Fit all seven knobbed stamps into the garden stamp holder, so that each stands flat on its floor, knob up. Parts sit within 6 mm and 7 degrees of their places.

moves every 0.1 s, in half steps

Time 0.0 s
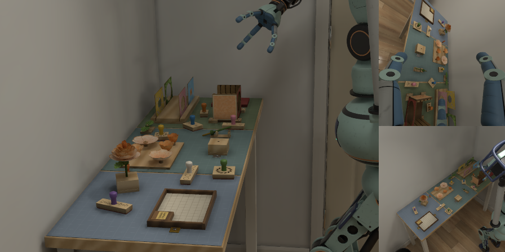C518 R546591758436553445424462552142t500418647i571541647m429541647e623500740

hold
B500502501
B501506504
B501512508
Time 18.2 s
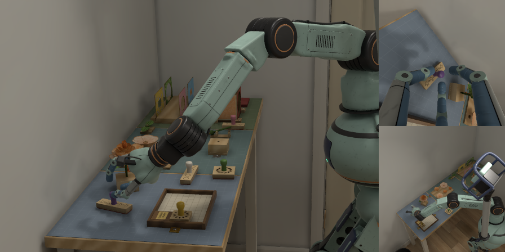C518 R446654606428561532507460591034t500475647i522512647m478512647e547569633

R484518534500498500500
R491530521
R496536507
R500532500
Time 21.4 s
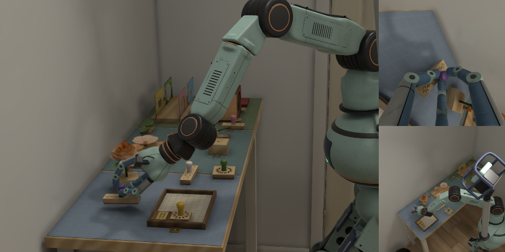C518 R450657610421560508478459589014t500487646i516509646m488507646e546556642

R523492502499464499500
R521492504500464497500
R523492502501464499500
R523494502500464500500
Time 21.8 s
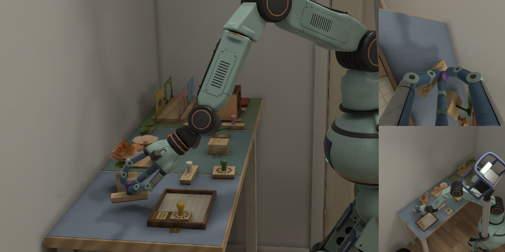C518 R454655610422561487455459580014t500487646i516509646m488507646e547548649

R523494502500464500500
R520494502500464500500
R520494502500464500500
R521496501500462500500
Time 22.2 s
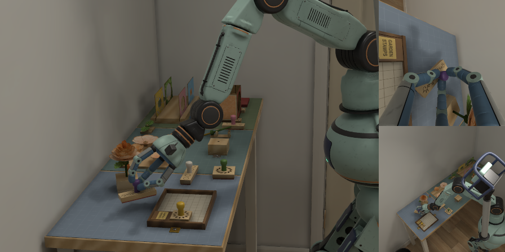C518 R459654610428561467436459565014t500487646i516509646m488507646e546544656

R521496501500462500500
R521496501500464500500
R521496501500464500500
R521496501497464500500
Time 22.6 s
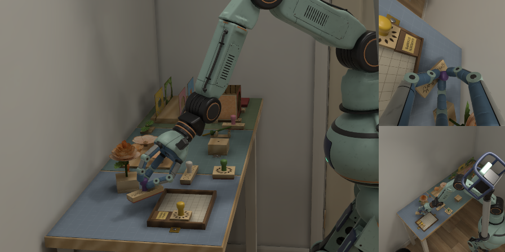C518 R464653610439561449421459545014t500487646i516509646m488507646e545542663

R521498501497462500500
R521498501500462500500
R520500502500462500500
R520500500500464500500
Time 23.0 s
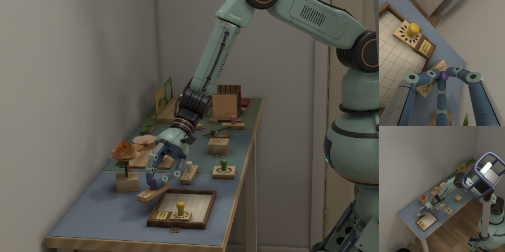C518 R469653610456560434412459522014t500487646i516509646m488507646e543543668

R520500500500464500500
R520502502500464500500
R520504502500466500500
R517504500500470500500
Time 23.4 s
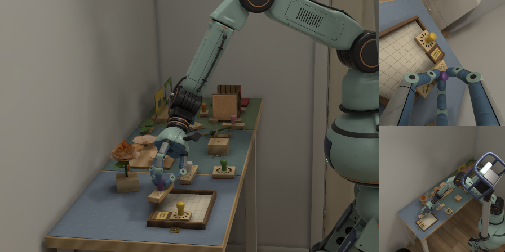C518 R474653610474560425409458498014t500487646i516509646m488507646e540546672

R514504500500474500500
R513508501500478500500
R507510501499484499500
R504508501499490499500
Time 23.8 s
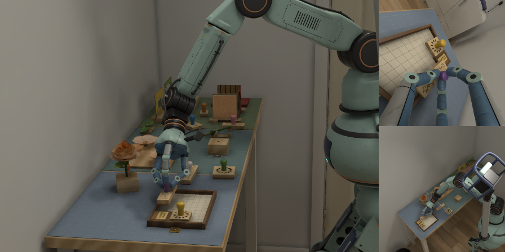C518 R477655610487560421410459483014t500487646i516509646m488507646e538549673

R503506500
hold
hold
hold
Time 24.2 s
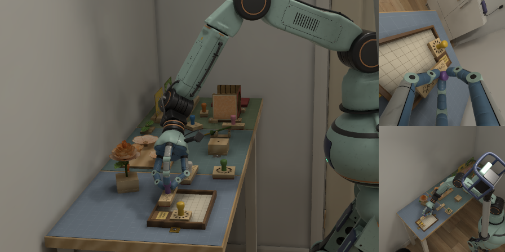C518 R478656610489560421411459482014t500487646i516509646m488507646e538550673

R496500501497502503500
R493500504494504506500
R494504503
R499508501
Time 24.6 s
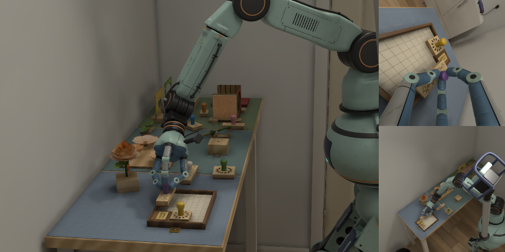C518 R476656611486558420411456484014t500487646i516509646m488507646e537551674

R500514500t501516491m524489484
R500516500
R499516499
R497514497
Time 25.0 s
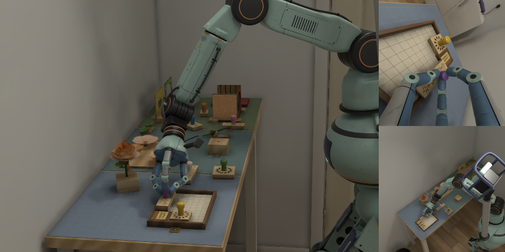C518 R476660611486558420412456484014t500487646i516509646m488507646e536554673

R497512497
R497508497
R497506497
R499504499
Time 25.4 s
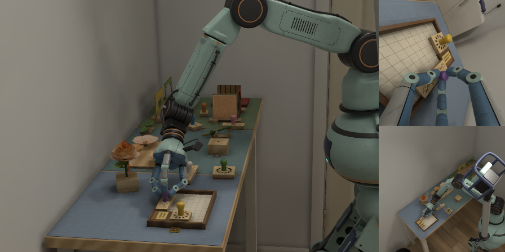C518 R476661610486558420411456484014t500487646i516509646m488507646e536555673

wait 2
Rt500508496i487493494m513494493
R499502499t500501500i499500500m501500500
Rt500498500i502501500m498501500
Rt500496500i503502500m497502500
Rt500490500i507504500m491505500
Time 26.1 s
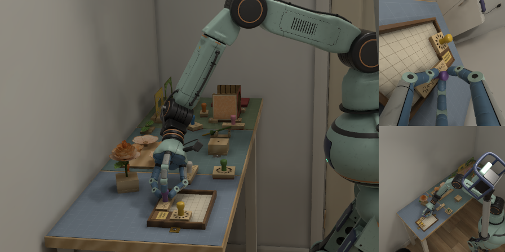C518 R476661610486558420412456484021t500483646i519511647m486508646e535556673

Rt500489500m491505500
Rt500493500i502501500m494504500
Rt500498500m498501500
R500490500i498499499
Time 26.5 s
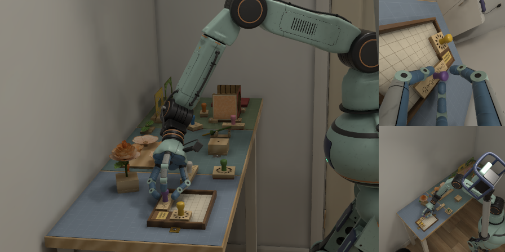C518 R476661610486558420411456484035t500475646i523513647m478512646e535556673

R500476500
R507466510i499500500
R522462526
R538466547500502497500
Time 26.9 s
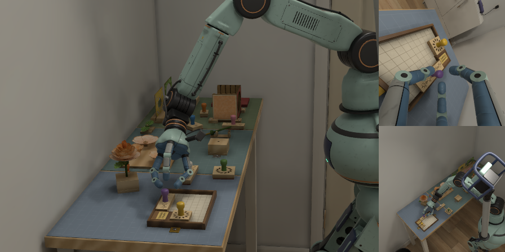C518 R479654614485558420411456484034t500475646i522513647m478512646e538549675

R554476565501504496500
R562484577501506496500
R567490581501508496500
R567492581500508497500
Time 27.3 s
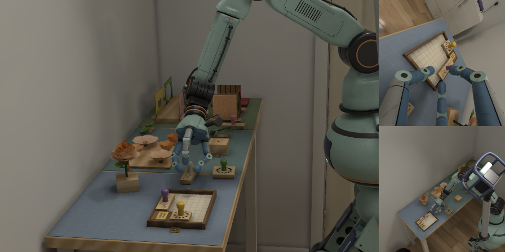C518 R492651631482559421410459489034t500475646i522513647m478512646e544538683

R565494579501508499500
R565496579503510497500
R567498581503512497500
R565500579501514499500
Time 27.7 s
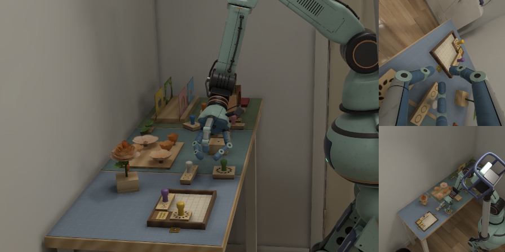C518 R506650648476560424409459497034t500475646i522513647m478512646e550531693

R559504574501514499500
R551506563501512499500
R543510550501510499500
R533514538501510499500
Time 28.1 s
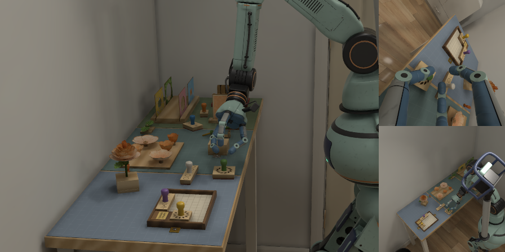C518 R517652662469561427409460506034t500475646i522513647m478512646e553528702

R519516524501506499500
R510512513
R504506504500502500500
R501502501
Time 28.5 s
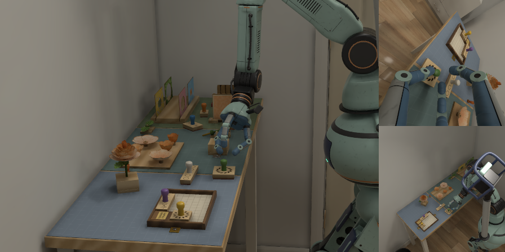C518 R519654664467561428409460508034t500475646i522513647m478512646e553530705

hold
hold
R497512497
R494526494
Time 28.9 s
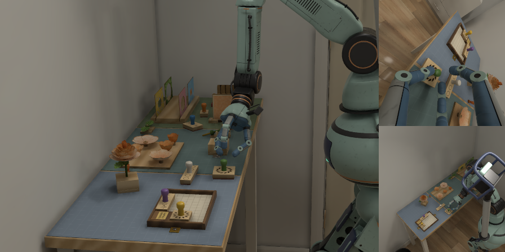C518 R519655664467561428409460508034t500475646i522513647m478512646e552531705

R493534490
R490532487501502499500
R491528492
R496522496
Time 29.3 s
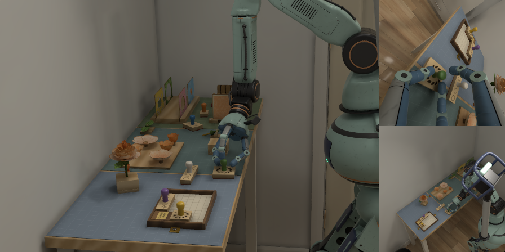C518 R517662662467561428408461508034t500475646i522513647m478512646e547537704

R499512499
R499504499
hold
Rt500504500i496497500m504498500
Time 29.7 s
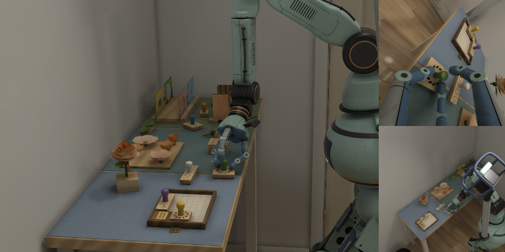C518 R517663661467561428408461508034t500475646i522513647m479512646e546538704

hold
Rt500504500i495497500m504498500
Rt500504500i495498500m504498500
Rt500504501i495498500m504498500
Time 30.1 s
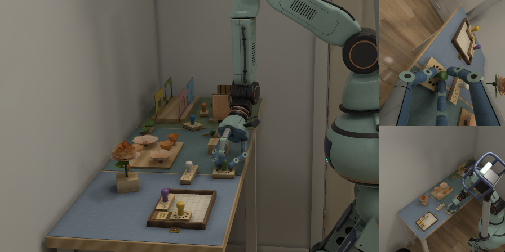C518 R516663661467561428408461508023t500481646i517510647m484510647e546538704

Rt500504500i500500499m504498500
Rt500505500i500500499m504497500
Rt500505500m504497500
Rt500499500m504497500
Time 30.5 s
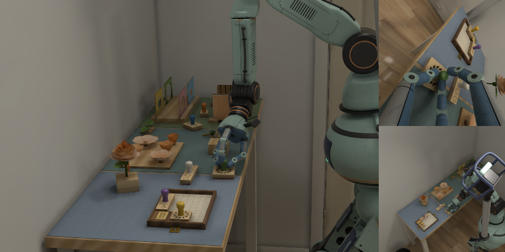C518 R517663661467561428408461508018t500485647i518511647m487508647e546538704

Rt500506496i490494495m508495495
Rt500512493i483490491m515491490
Rt500514493i482490490m516492489
hold
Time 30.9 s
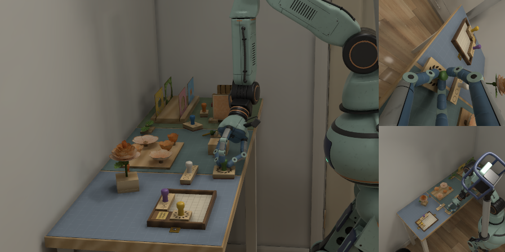C518 R517663661467561428408461508015t500486646i516509646m489506646e546538704

Rm515492491
hold
Ri482489490m516491490
hold
R500498497t500514493i481488489m517491489
R496490490
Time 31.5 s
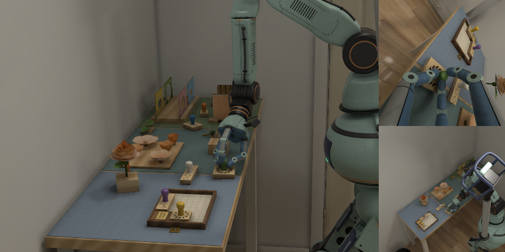C518 R516663661467561428408461508015t500486646i516509646m489506646e546538704

R488480478t500515492i480488488m518491488
R479476458500502500500
R471476441m519490488
R462478424499502501500t500517491i478487486m520489486
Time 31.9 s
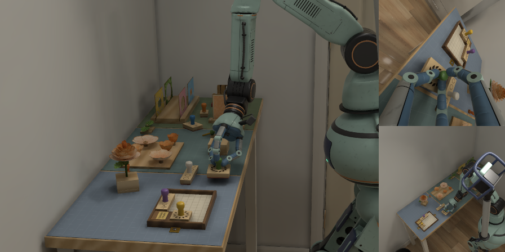C518 R511658651466561428409461509014t500486646i516509646m489506646e547534697

R456480413499504501500i477486485m521489485
R454484409497504500500
R453486408
R453488408499504499500
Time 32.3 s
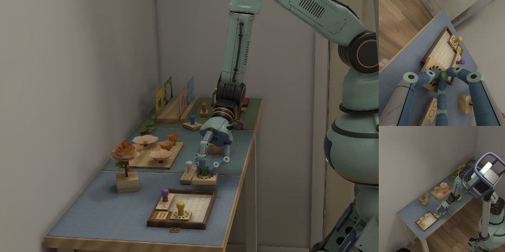C518 R501654630465560428409461512014t500486646i516509646m489506646e548533683

R453492408
R456496413499504501500
R459498422
R465502433499502501500
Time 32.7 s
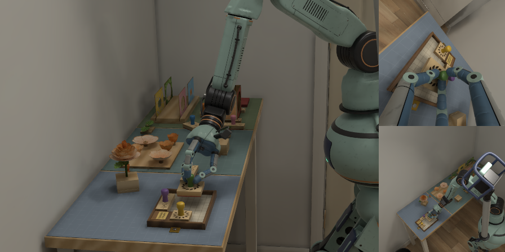C518 R491653612463560429409461514014t500486646i516509646m489506645e547536671

R472506445
R481512462500502500500
R488512478
R496508490
